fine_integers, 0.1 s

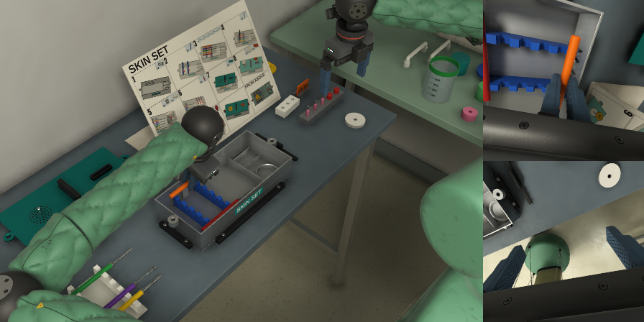R 679 -355 239, 0 0 -100, 0 -100 0, 110. L 754 37 76, 25 5 -97, 95 19 25, 10. Camera -65 519 1099, 56 -43 -71, -60 -80 1
67857,-35503,23878,-31403,2,42,11000,75421,3736,7618,18815,22942,2960,967

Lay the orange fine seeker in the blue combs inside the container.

67835,-35459,23914,-31412,8,23,11000,75534,3612,6267,18787,22895,2958,708
